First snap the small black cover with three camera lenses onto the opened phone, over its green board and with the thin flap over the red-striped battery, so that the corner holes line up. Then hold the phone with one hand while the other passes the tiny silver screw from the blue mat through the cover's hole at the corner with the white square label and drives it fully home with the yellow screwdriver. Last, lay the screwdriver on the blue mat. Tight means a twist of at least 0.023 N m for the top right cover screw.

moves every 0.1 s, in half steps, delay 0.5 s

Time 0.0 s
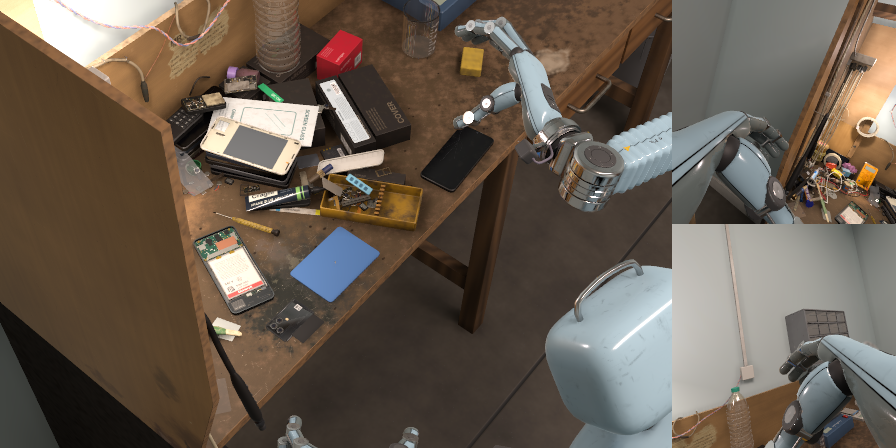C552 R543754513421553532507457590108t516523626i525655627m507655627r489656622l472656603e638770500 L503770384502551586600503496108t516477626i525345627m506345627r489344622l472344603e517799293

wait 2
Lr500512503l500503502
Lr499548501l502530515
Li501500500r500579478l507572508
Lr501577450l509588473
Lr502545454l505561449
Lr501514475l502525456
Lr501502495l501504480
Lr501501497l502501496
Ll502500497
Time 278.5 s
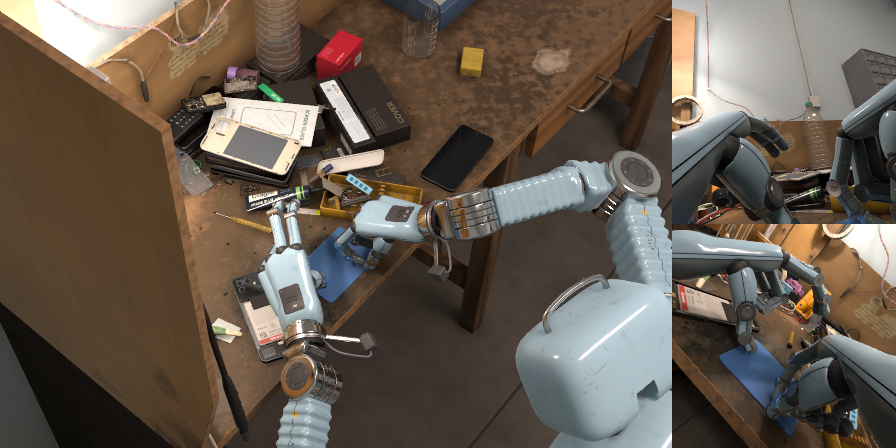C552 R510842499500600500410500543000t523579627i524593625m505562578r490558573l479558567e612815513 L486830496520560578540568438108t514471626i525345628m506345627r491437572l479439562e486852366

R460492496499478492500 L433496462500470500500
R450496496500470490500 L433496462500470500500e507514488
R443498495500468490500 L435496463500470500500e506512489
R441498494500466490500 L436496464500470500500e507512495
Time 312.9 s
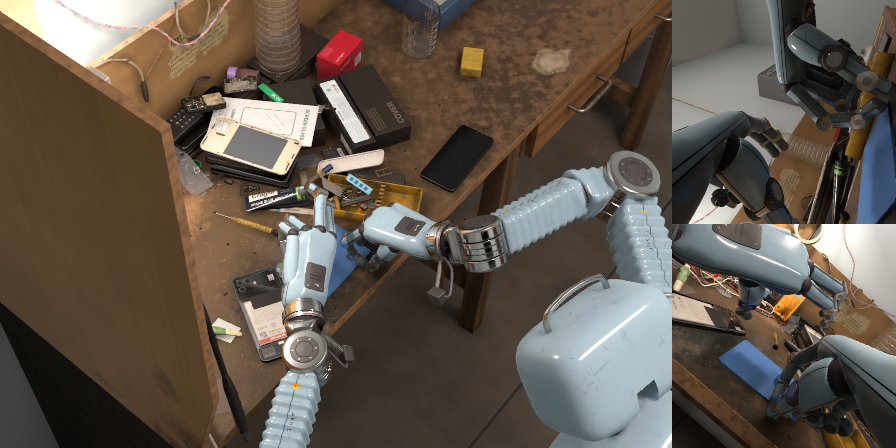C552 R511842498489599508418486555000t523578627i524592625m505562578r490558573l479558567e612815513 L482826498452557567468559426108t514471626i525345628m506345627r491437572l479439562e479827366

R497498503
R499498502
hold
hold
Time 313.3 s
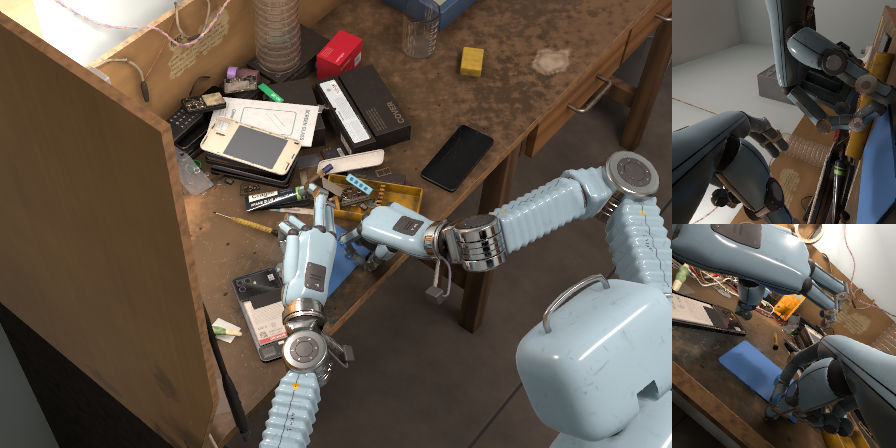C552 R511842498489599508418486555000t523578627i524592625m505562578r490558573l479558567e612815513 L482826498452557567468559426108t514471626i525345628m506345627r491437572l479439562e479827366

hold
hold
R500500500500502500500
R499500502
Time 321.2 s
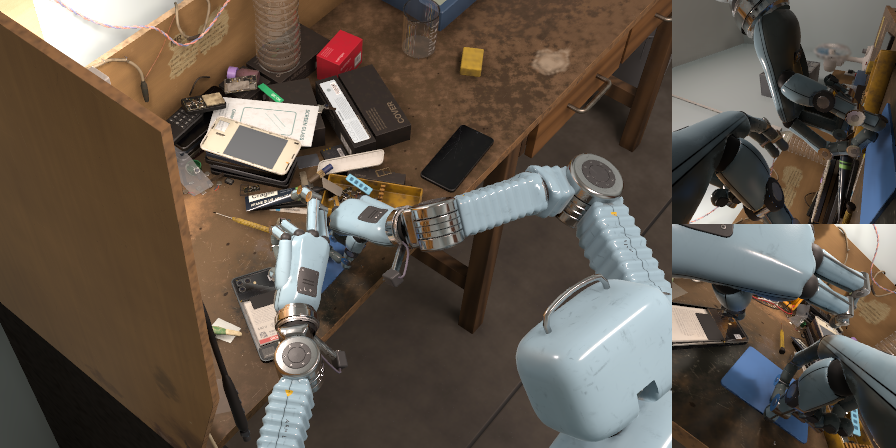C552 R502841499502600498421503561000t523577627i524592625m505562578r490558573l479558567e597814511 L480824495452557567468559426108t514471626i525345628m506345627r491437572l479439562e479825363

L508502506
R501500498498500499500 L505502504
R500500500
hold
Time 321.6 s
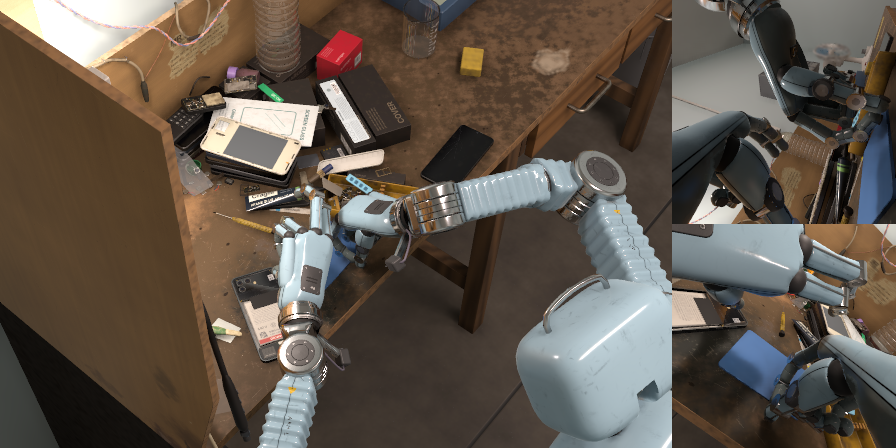C552 R507841500512599489424516562000t523577627i524592625m505562578r490558573l479558567e598813511 L481825497452557567468559426108t514471626i525345628m506345627r491437572l479439562e479826364

hold
hold
R504500501500512500500
R506502502500524500500e485494496
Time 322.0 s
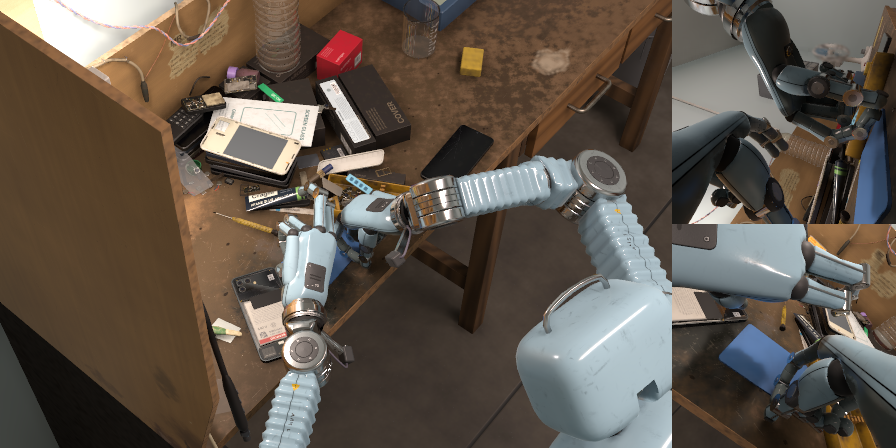C552 R509841500515598487424520562000t523577627i524592625m505562578r490558573l479558567e598812511 L482826498452557567468559426108t514471626i525345628m506345627r491437572l479439562e479827366

R503504500500528500500
R504504498500526500500
R503504500
R501504498501504498500
hold
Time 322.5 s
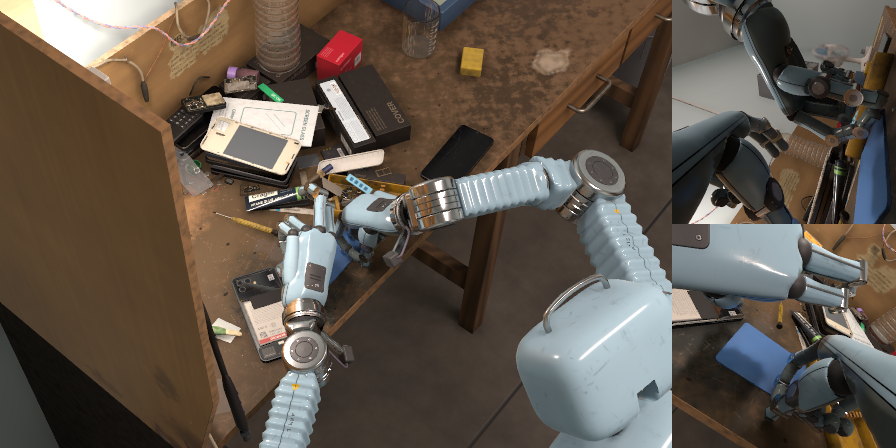C552 R509842500514598486429520567000t523577627i524592625m505562578r490558573l479558567e597812511 L482826498452557567468559426108t514471626i525345628m506345627r491437572l479439562e479827366

hold
hold
R500500500
R500502500
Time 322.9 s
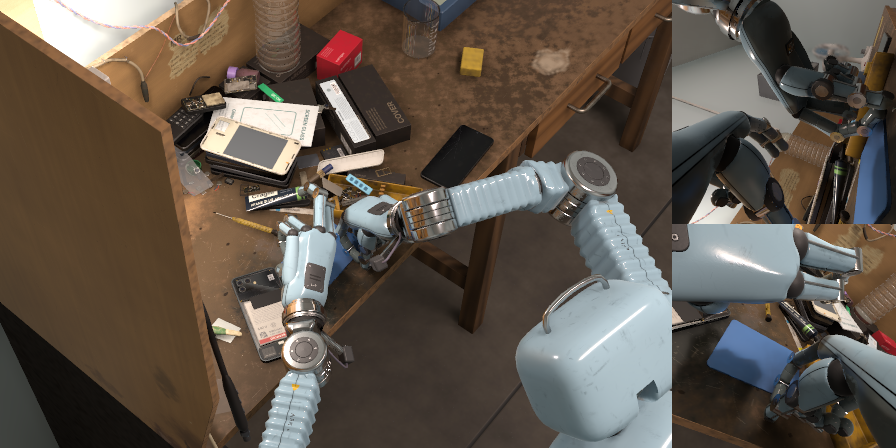C552 R510843500512598484439520577000t523577627i524592625m505562578r490558573l479558567e594811510 L482826498452557567468559426108t514471626i525345628m506345627r491437572l479439562e479827366

hold
R501502498
hold
hold
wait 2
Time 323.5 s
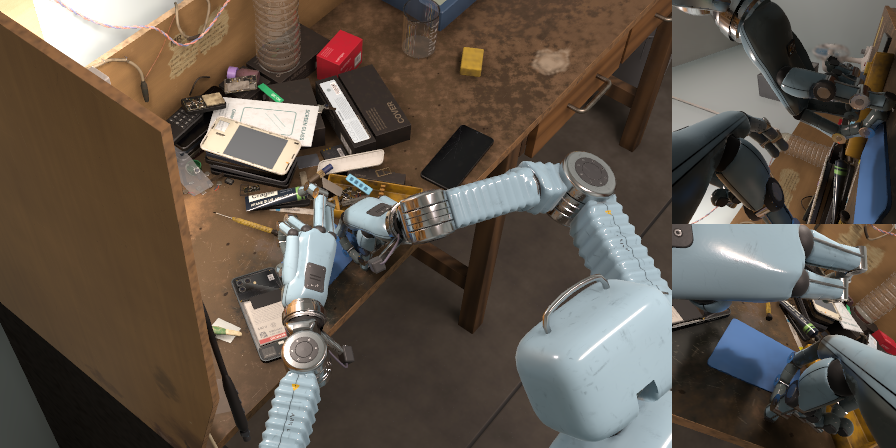C552 R510843500513598484439520577000t523577627i524592625m505562578r490558573l479558567e593812510 L482826498452557567468559426108t514471626i525345628m506345627r491437572l479439562e479827366

R501500498500498500500
R503500497500496500500
R504500498500496500500
R503500497499496502500
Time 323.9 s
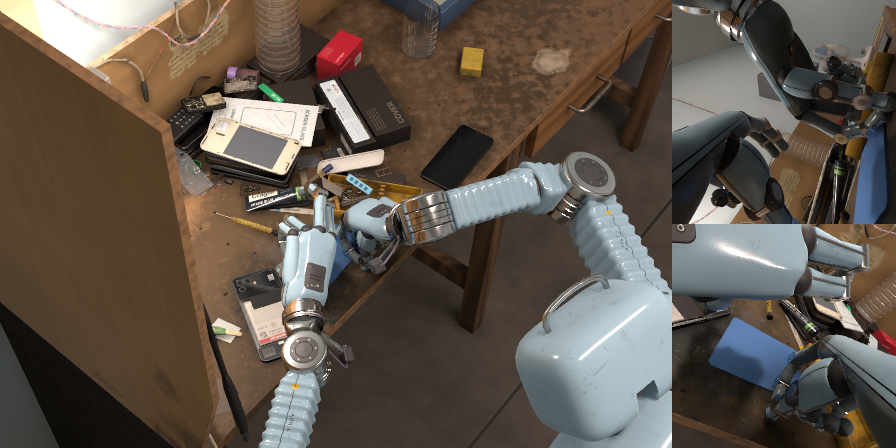C552 R510844500513598484439520577000t523577627i524592625m505562578r490558573l479558567e593812510 L482826498452557567468559426108t514471626i525345628m506345627r491437572l479439562e479827366

R503498497499496502500t499500500
R503498497500496500500
R503498497500494500500
R503500497500494500500
R504500498500496500500
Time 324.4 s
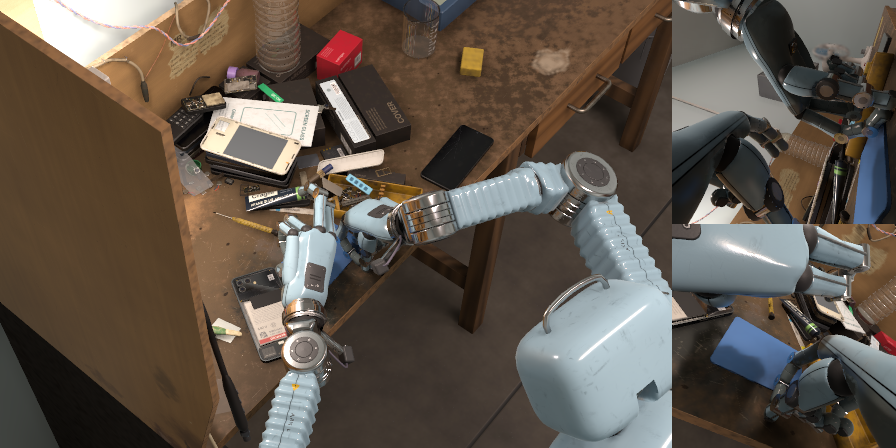C552 R510844500513598485438520576000t523577627i524592625m505562578r490558573l479558567e594812510 L482826498452557567468559426108t514471626i525345628m506345627r491437572l479439562e479827366

R503498497500496500500
R503498497
hold
hold
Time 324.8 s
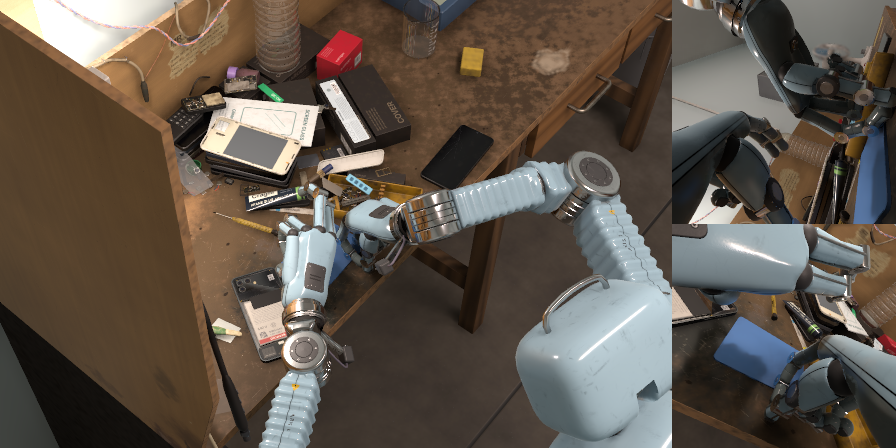C552 R510844499513598485435520573000t523577627i524592625m505562578r490558573l479558567e595812510 L482826498452557567468559426108t514471626i525345628m506345627r491437572l479439562e479827366

hold
R501500498500498500500
R501500498498496499500
R503500500498496499500
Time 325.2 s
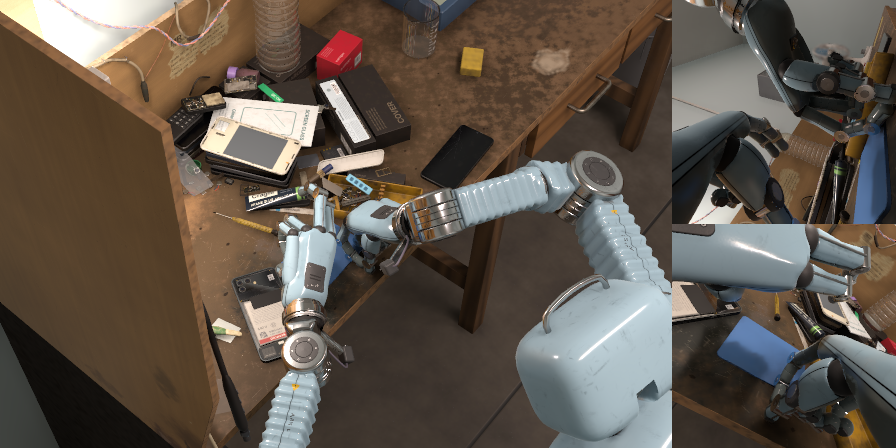C552 R511844499514598485433520571000t523577627i524592625m505562578r490558573l479558567e596812510 L482826498452557567468559426108t514471626i525345628m506345627r491437572l479439562e479827366

R504498498500496500500
R505498497500496500500
R504500498500496500500
R504500498500494500500
hold
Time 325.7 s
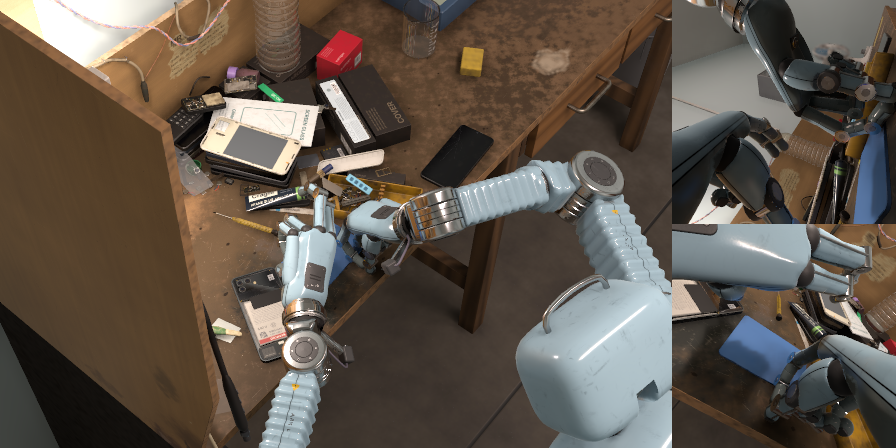C552 R511844498514598485432521570000t523577627i524592625m505562578r490558573l479558567e597812511 L482826498452557567468559426108t514471626i525345628m506345627r491437572l479439562e479827366

R503498497500496500500
R503498497500496500500
hold
hold
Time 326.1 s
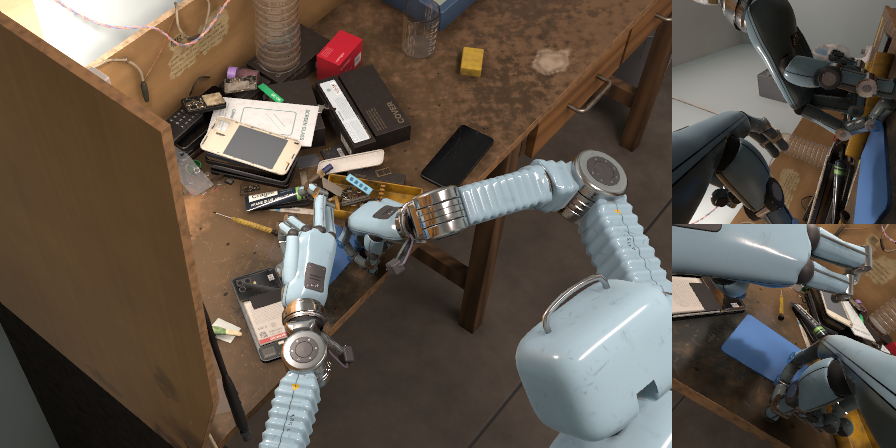C552 R512844498515598485429521568000t523577627i524592625m505562578r490558573l479558567e598812511 L482826498452557567468559426108t514471626i525345628m506345627r491437572l479439562e479827366

hold
hold
hold
R503500500500498500500
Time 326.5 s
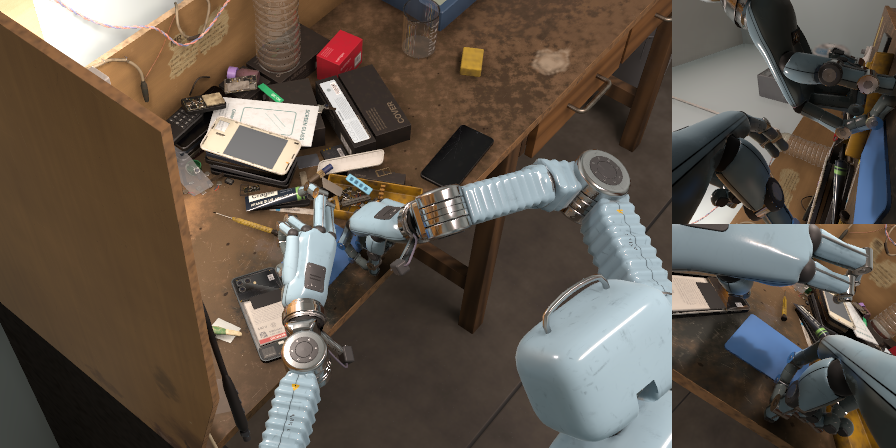C552 R512844498516598486427521565000t523577627i524592625m505562578r490558573l479558567e599812511 L482826498452557567468559426108t514471626i525345628m506345627r491437572l479439562e479827366

R504500498
R504498498500498500500
R503498497500498500500
R503500497500496500500
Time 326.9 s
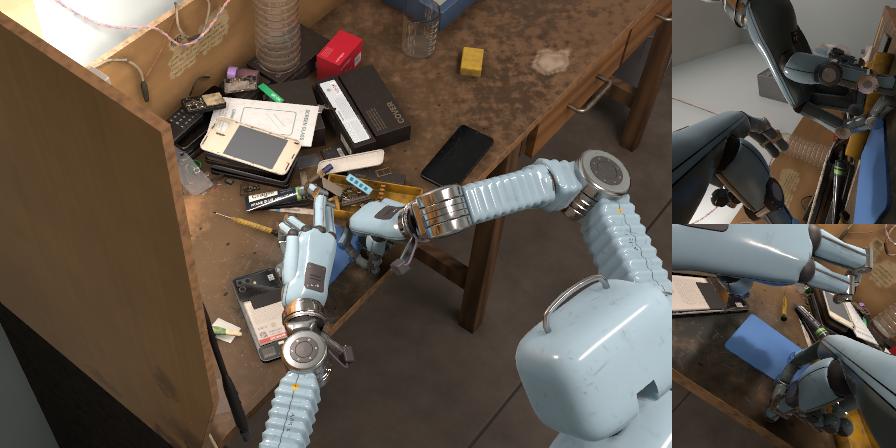C552 R512844498516598486427521565000t523577627i524592625m505562578r490558573l479558567e599812511 L482826498452557567468559426108t514471626i525345628m506345627r491437572l479439562e479827366

R504500498
R505498497500498500500
hold
R503500497500498500500
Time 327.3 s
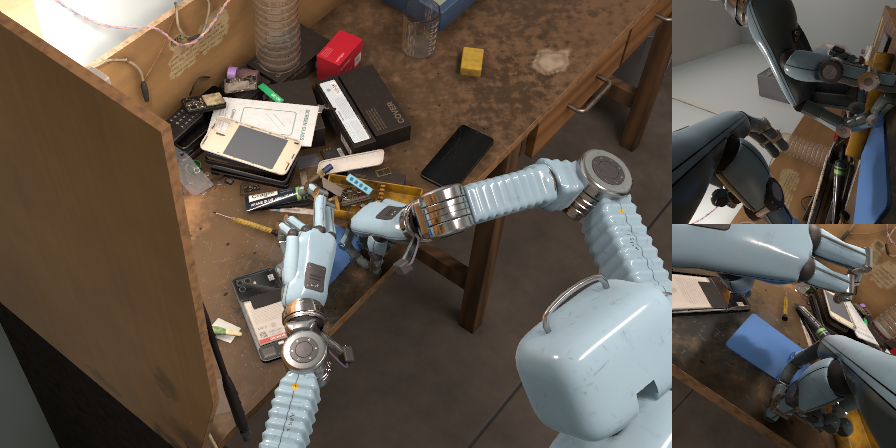C552 R513844498516598486426521564000t523577627i524592625m505562578r490558573l479558567e600812511 L482826498452557567468559426108t514471626i525345628m506345627r491437572l479439562e479827366

R504500498
R504500498500498500500
R504500498500496500500
R504500498
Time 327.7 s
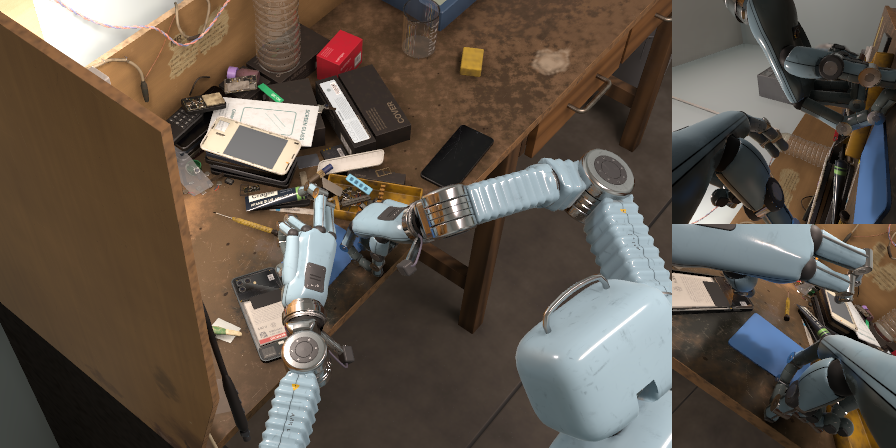C552 R514844497516598486425521563000t523577627i524592625m505562578r490558573l479558567e601812511 L482826498452557567468559426108t514471626i525345628m506345627r491437572l479439562e479827366

R504498498500498500500
R503498497
R503498497500498500500
Re503492500
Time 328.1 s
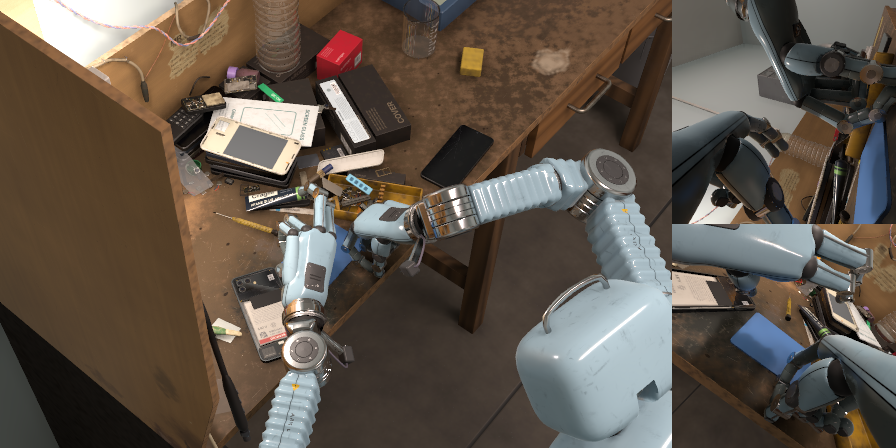C552 R514844497516598487424521562000t523577627i524592625m505562578r490558573l479558567e601812512 L482826498452557567468559426108t514471626i525345628m506345627r491437572l479439562e479827366

hold
hold
hold
hold
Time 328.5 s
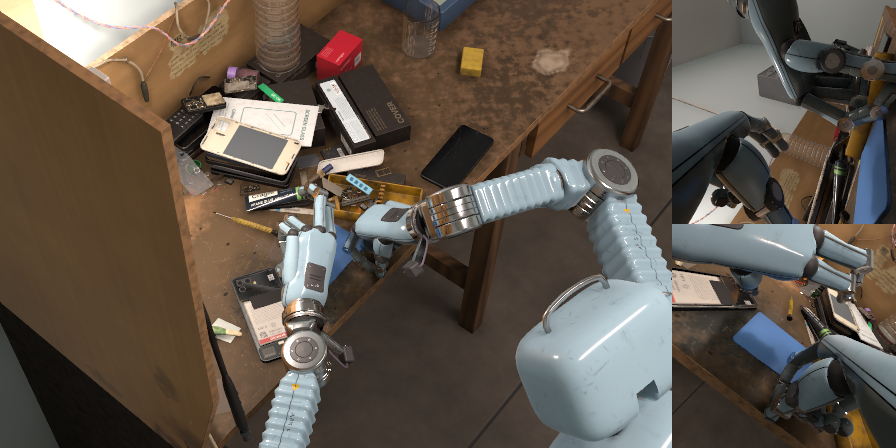C552 R515844496517598487423521560000t523577627i524592625m505562578r490558573l479558567e602812512 L482826498452557567468559426108t514471626i525345628m506345627r491437572l479439562e479827366

hold
hold
R503500500
R504500498
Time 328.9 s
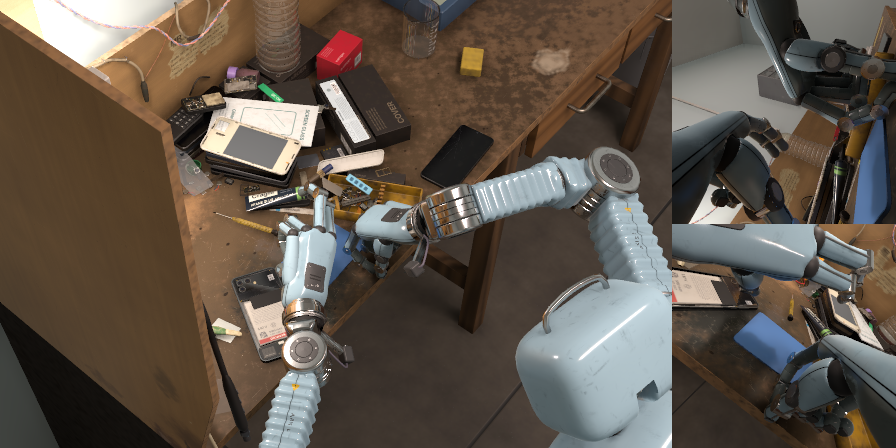C552 R515844496517598487423521560000t523577627i524592625m505562578r490558573l479558567e603812512 L482826498452557567468559426108t514471626i525345628m506345627r491437572l479439562e479827366

R505498497502500501500
R505498497502500504500
R505498497505500507500
R505500497505500507500
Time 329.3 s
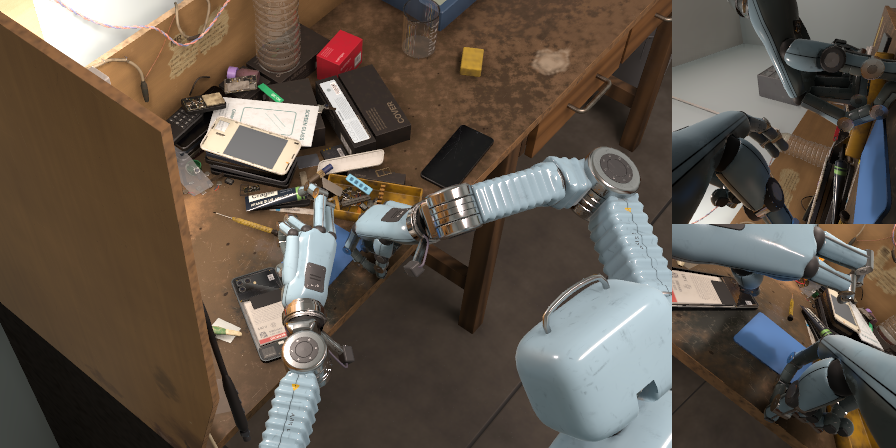C552 R515844496517598487423521560000t523577627i524592625m505562578r490558573l479558567e603812512 L482826498452557567468559426108t514471626i525345628m506345627r491437572l479439562e479827366

R507500495505500507500
R505498497507500508500
R503498497
hold
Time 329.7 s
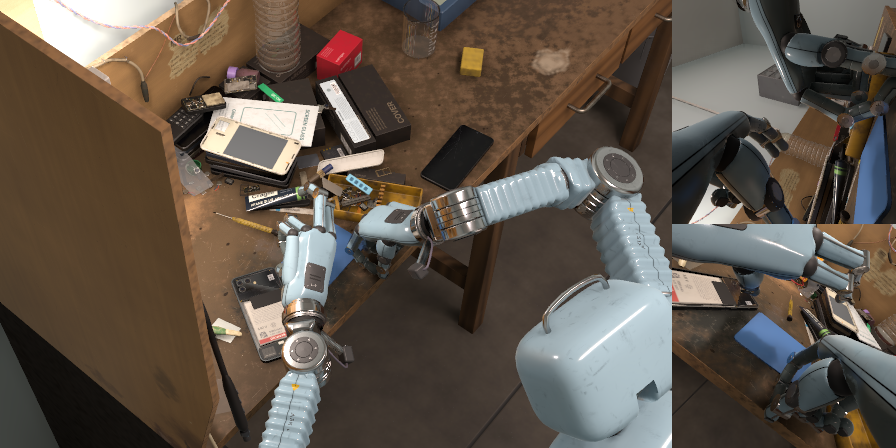C552 R516843496514598488422519560000t523577627i524592625m505562578r490558573l479558567e604812512 L482826498452557567468559426108t514471626i525345628m506345627r491437572l479439562e479827366

hold
hold
hold
R501498498503500505500
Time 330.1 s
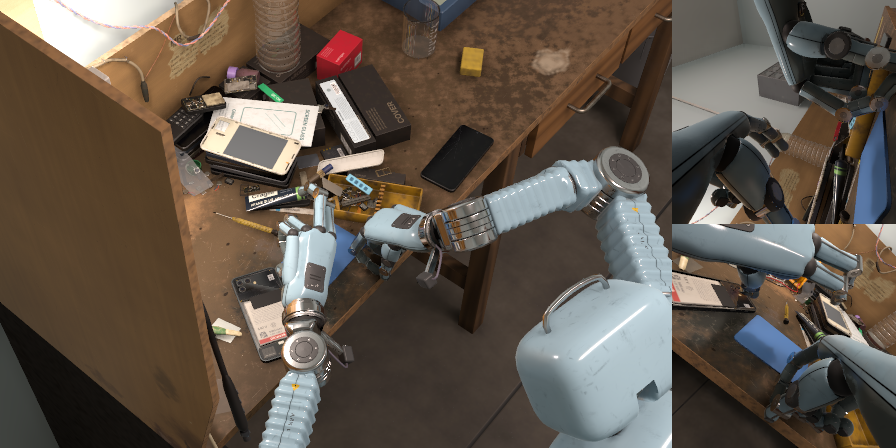C552 R517843495509599493422512561000t523577627i524592625m505562578r490558573l479558567e607812512 L482826498452557567468559426108t514471626i525345628m506345627r491437572l479439562e479827366

R503498497507500508500
R504500498508500509500
R504500498508500512500
R504498498508500512500
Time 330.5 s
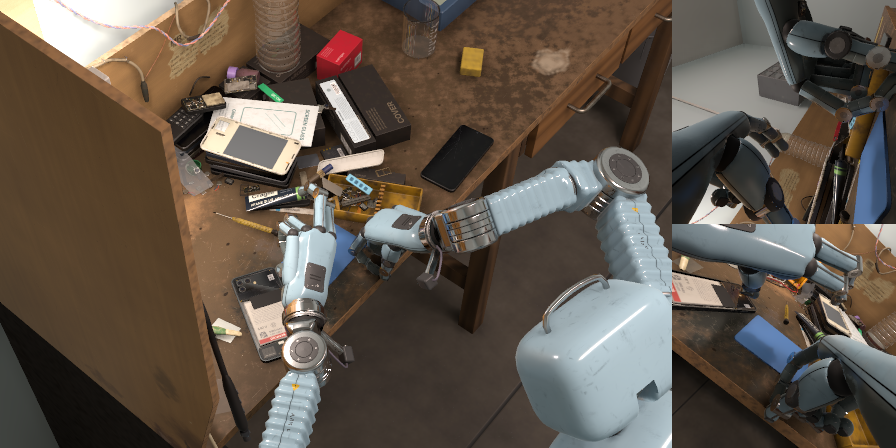C552 R517844495509599493422512561000t523577627i524592625m505562578r490558573l479558567e607812512 L482826498452557567468559426108t514471626i525345628m506345627r491437572l479439562e479827366

R504498498508500512500
R503500497510500513500
R505500497510500513500
R505500497510500510500
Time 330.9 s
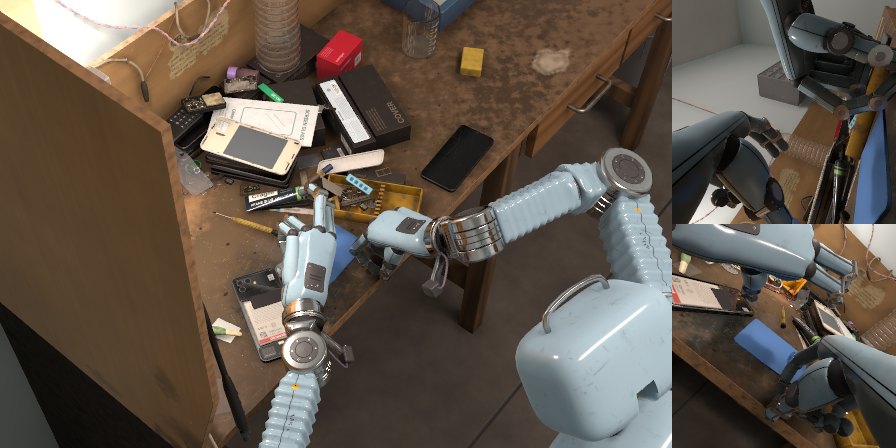C552 R517844495503600498421504561000t523577627i524592625m505562578r490558573l479558567e608813513 L482826498452557567468559426108t514471626i525345628m506345627r491437572l479439562e479827366

R504500498508500509500
hold
R501500498500500503500
hold
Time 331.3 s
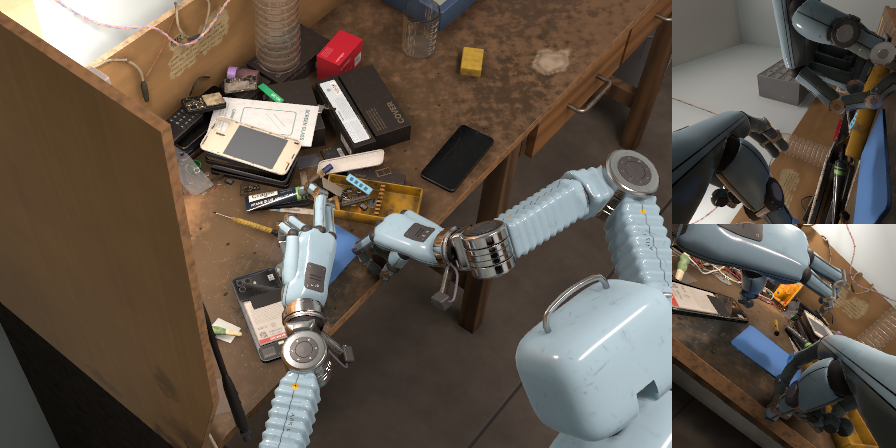C552 R517843495493600505421492561000t523577627i524592625m505562578r490558573l479558567e611814513 L482826498452557567468559426108t514471626i525345628m506345627r491437572l479439562e479827366

hold
hold
R499498502495500493500
R496498502490500487500t501500500
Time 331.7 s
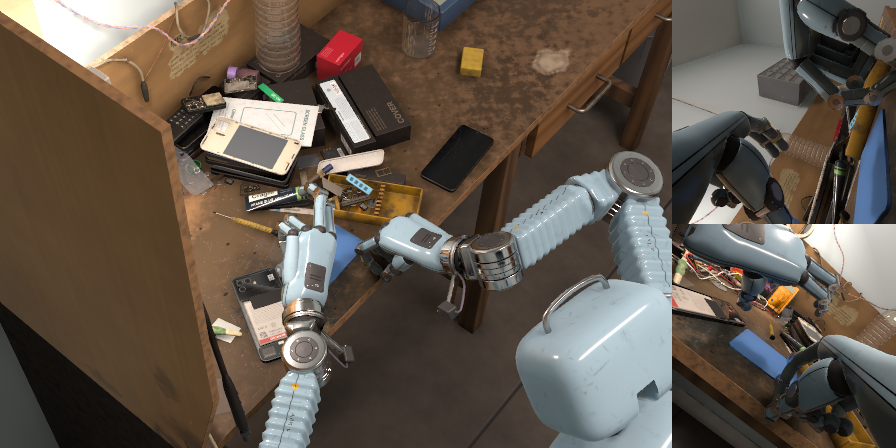C552 R517843495488599509422485560000t523577627i524592625m505562578r490558573l479558567e613816513 L482826498452557567468559426108t514471626i525345628m506345627r491437572l479439562e479827366

R495498503490500484500
R495498503488500483500
R495498503487500484500t499500500
R496498502488500486500e484488497
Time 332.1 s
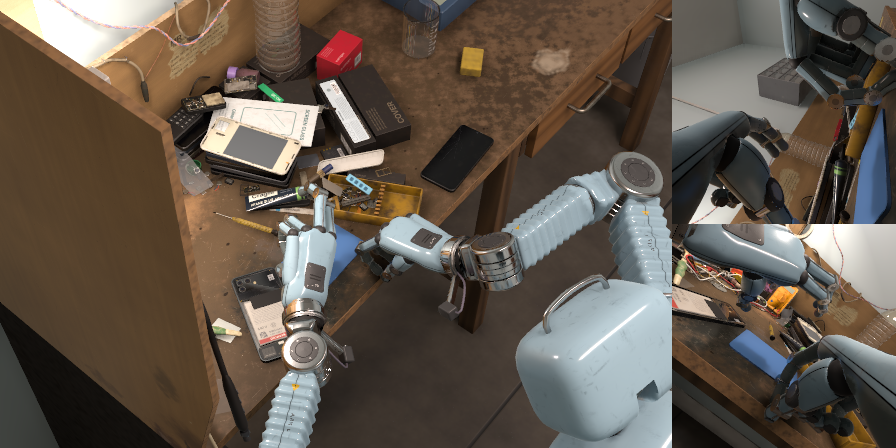C552 R517844495488599509422485561000t523577627i524592625m505562578r490558573l479558567e613816513 L482826498452557567468559426108t514471626i525345628m506345627r491437572l479439562e479827366

R497498503493500489500
R499500502497500495500
hold
hold
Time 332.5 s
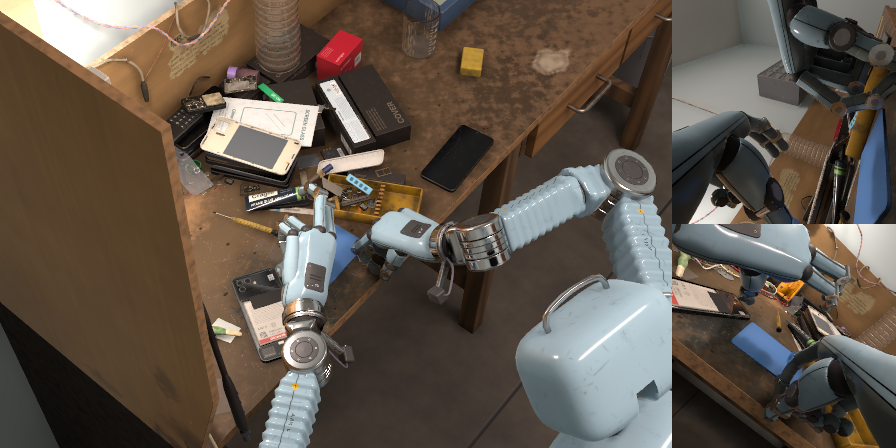C552 R517843495500600500421501561000t524577627i524592625m505562578r490558573l479558567e610814513 L482826498452557567468559426108t514471626i525345628m506345627r491437572l479439562e479827366

hold
R500500500497500497500
R500500500495500493500
R499500502493500492500
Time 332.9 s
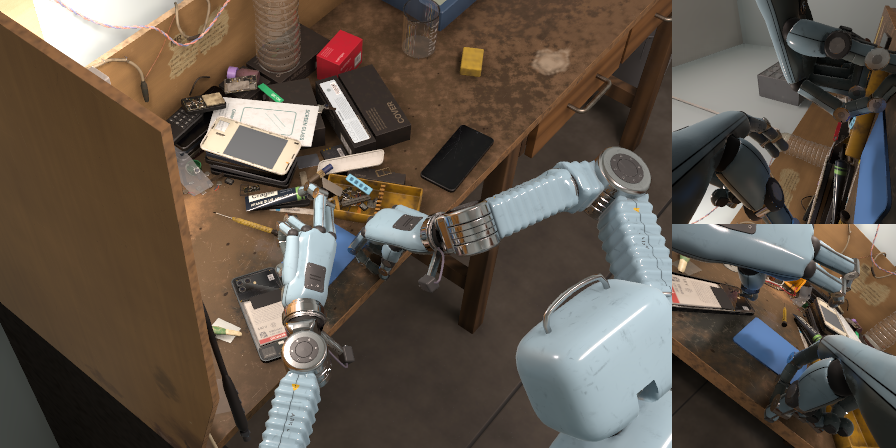C552 R516843495507600494421509561000t523577627i524592625m505562578r490558573l479558567e607812512 L482826498452557567468559426108t514471626i525345628m506345627r491437572l479439562e479827366

R499502502495500493500
hold
hold
hold
hold
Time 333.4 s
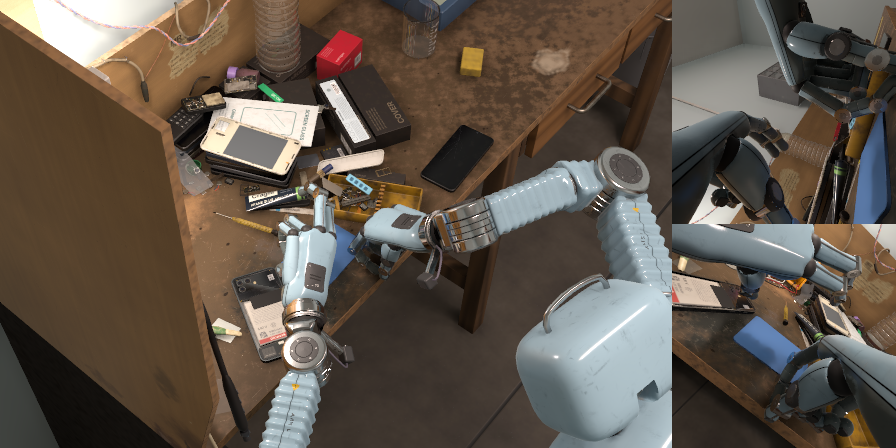C552 R516843495509599492422512561000t523577627i524592625m505562578r490558573l479558567e607812512 L482826498452557567468559426108t514471626i525345628m506345627r491437572l479439562e479827366

hold
hold
hold
hold
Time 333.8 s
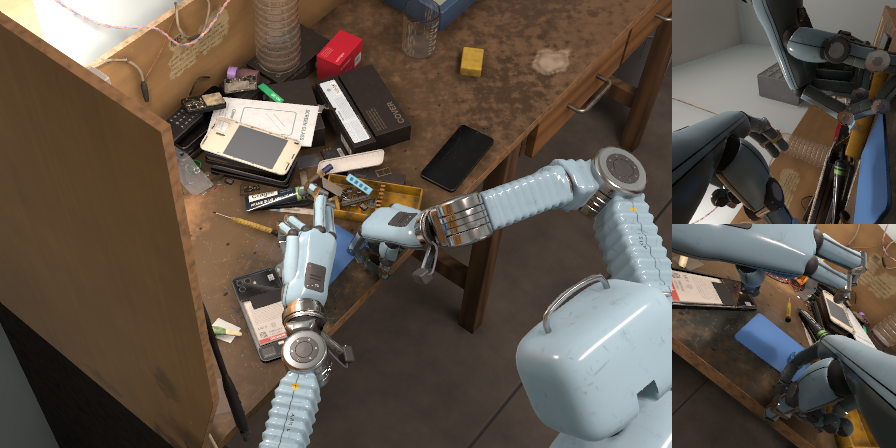C552 R516844496512599490422516560000t523577627i524592625m505562578r490558573l479558567e606812512 L482826498452557567468559426108t514471626i525345628m506345627r491437572l479439562e479827366

R501500498
hold
hold
R504500498502500501500
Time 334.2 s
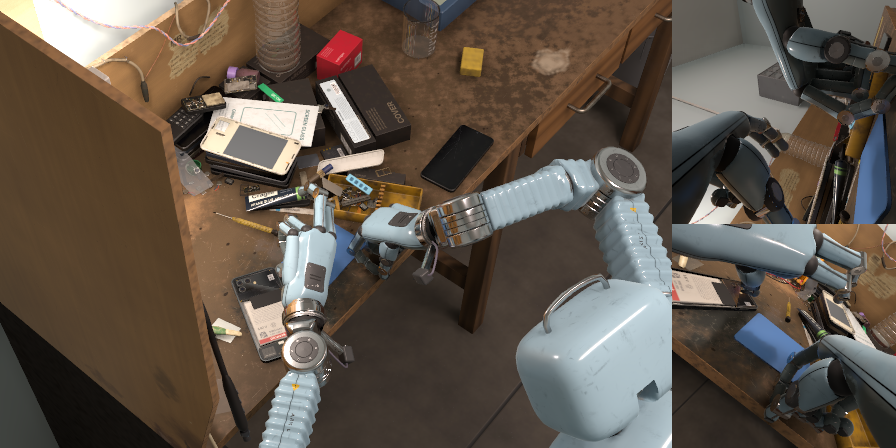C552 R516844496512599490422516560000t523577627i524592625m505562578r490558573l479558567e606812512 L482826498452557567468559426108t514471626i525345628m506345627r491437572l479439562e479827366

hold
hold
Ri500499499
hold
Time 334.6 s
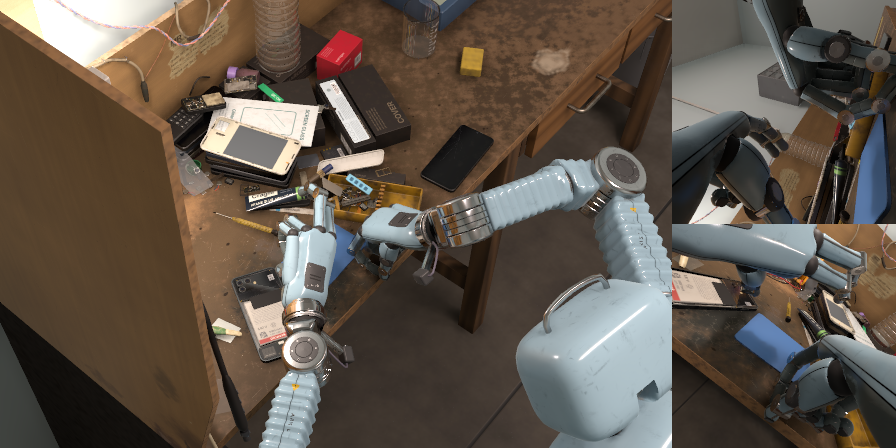C552 R516844495512599490422516560000t523577627i524592625m505562578r490558573l479558567e606812512 L482826498452557567468559426108t514471626i525345628m506345627r491437572l479439562e479827366

hold
Rt500502500i500499500
hold
hold
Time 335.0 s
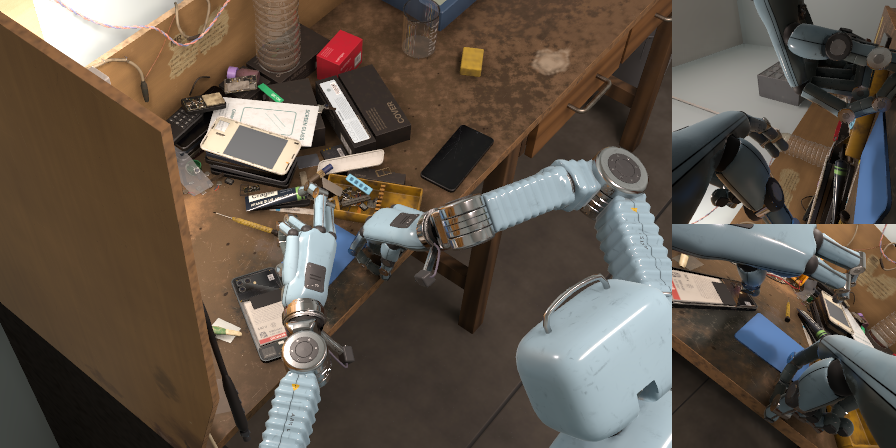C552 R517844495512599491422515561000t523577627i524592625m505562578r490558573l479558567e606812512 L482826498452557567468559426108t514471626i525345628m506345627r491437572l479439562e479827366

hold
Rt499502499i500499500
hold
Ri500499500
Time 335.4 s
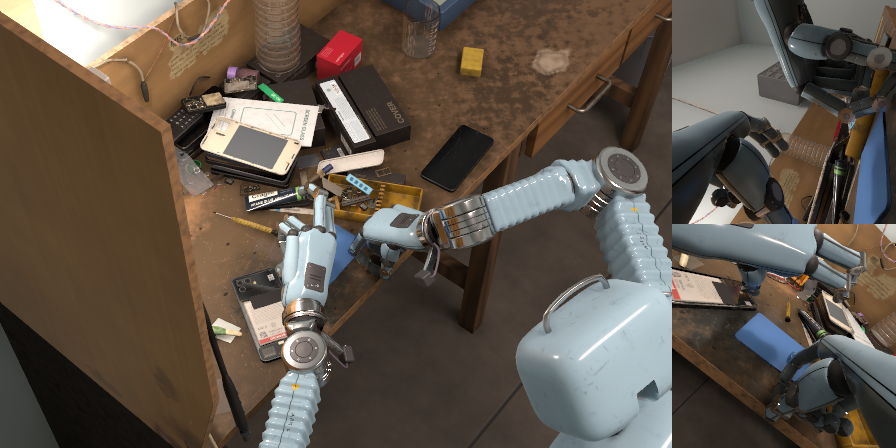C552 R517844495512599491422515561000t523577627i524592624m505562578r490558573l479558567e606812512 L482826498452557567468559426108t514471626i525345628m506345627r491437572l479439562e479827366

Ri499500500
Rt500502500
hold
Rt501502500
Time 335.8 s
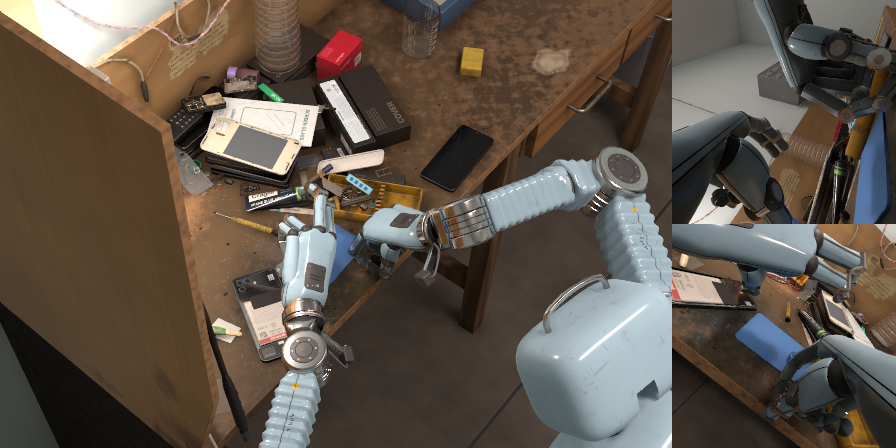C552 R517844495512599491422515561000t523578627i524592624m505562578r490558573l479558567e606812512 L482826498452557567468559426108t514471626i525345628m506345627r491437572l479439562e479827366

hold
Rt501503499
hold
Rt500502499
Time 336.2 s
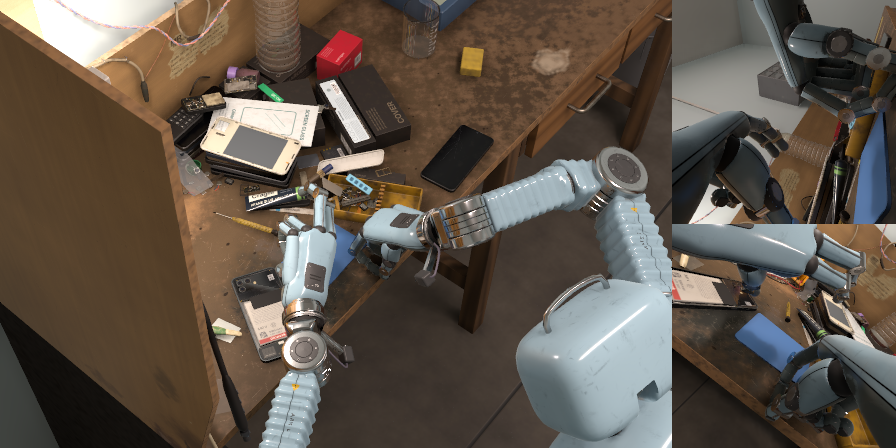C552 R517844495512599491422515561000t522578627i523593625m505562578r490558573l479558567e606812512 L482826498452557567468559426108t514471626i525345628m506345627r491437572l479439562e479827366

R500500500
hold
hold
R501500498502500501500t500502500i500498500
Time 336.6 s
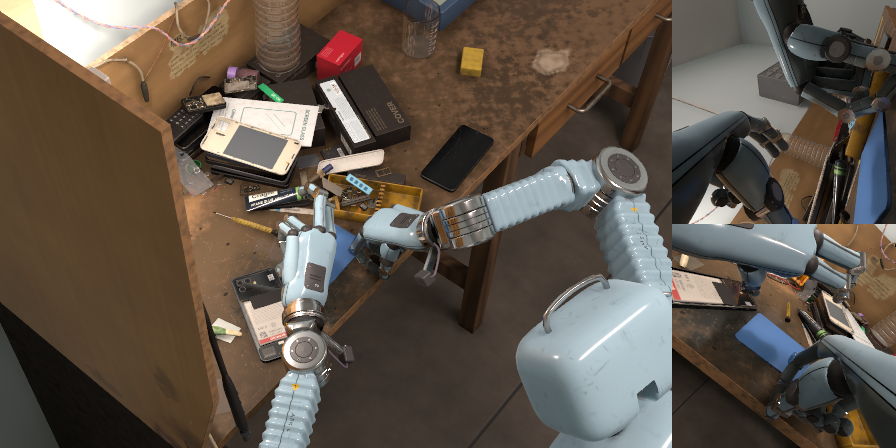C552 R517844495512599491422515561000t523579627i523593625m505562578r490558573l479558567e606812512 L482826498452557567468559426108t514471626i525345628m506345627r491437572l479439562e479827366

R503500497503500505500
R504500498507500508500t499502499i500498499
R505500497508500509500
R505500497508500512500
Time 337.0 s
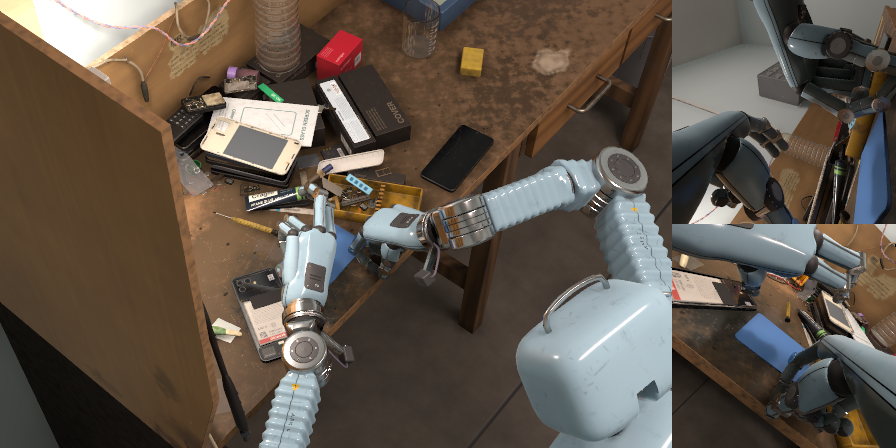C552 R517844495512599491422515561000t523580626i523593625m505562578r490558573l479558567e606812512 L482826498452557567468559426108t514471626i525345628m506345627r491437572l479439562e479827366

R505500497510500513500
R504500498507500508500
hold
hold
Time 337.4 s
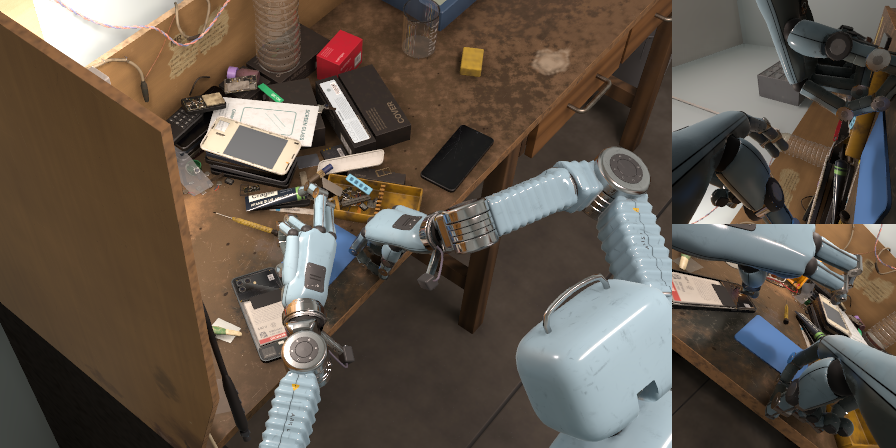C552 R517844495508599494421510561000t523580626i524593625m505562578r490558573l479558567e607812512 L482826498452557567468559426108t514471626i525345628m506345627r491437572l479439562e479827366

R499500502495500493500
R496500502492500488500
R496500502490500487500
R496500502488500486500
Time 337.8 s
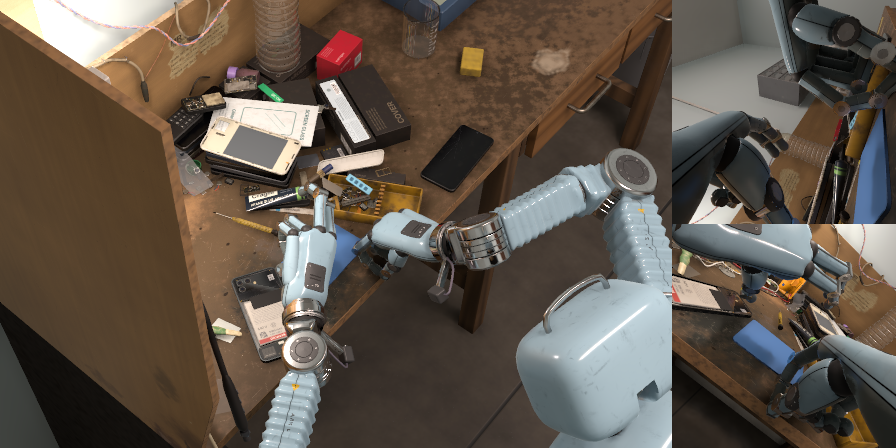C552 R517844495500600500421500561000t523581626i524593625m505562578r490558573l479558567e610813513 L482826498452557567468559426108t514471626i525345628m506345627r491437572l479439562e479827366

R495500503490500487500
R495500503490500490500
R495498503493500492500
R495498503495500493500t501501500
